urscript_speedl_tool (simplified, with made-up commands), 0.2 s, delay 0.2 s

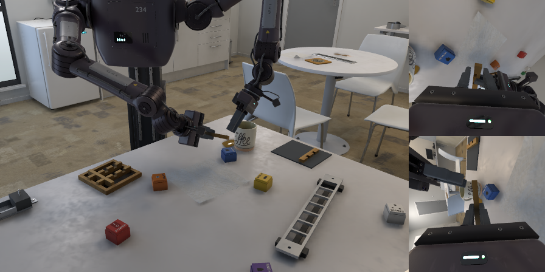R 26 516 1120, 64 48 60, -20 86 -47, 11. L 100 491 1118, -48 82 -30, -33 -49 -81, 29. Base. Camera 640, 1 42 91, 100 -1 0

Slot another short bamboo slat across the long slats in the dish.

right: speedl(in_tool([-0.125, 0.103, -0.146, -0.67, 0.08, -0.06]), a=5)
right: rq_move(255)
left: speedl(in_tool([0.105, -0.057, -0.040, 0.22, 0.41, -0.55]), a=5)
left: rq_move(188)
set_base([0.000, 0.000, 0.00])
